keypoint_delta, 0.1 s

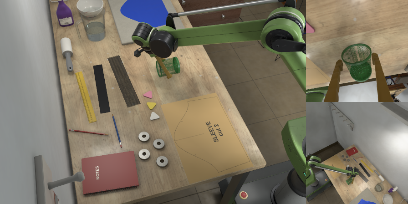R 61 1122 1054, 40 91 12, -28 0 96, 96. Camera 1163, 0 80 60, 100 0 0

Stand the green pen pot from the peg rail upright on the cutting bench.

R499500504489500538511500461
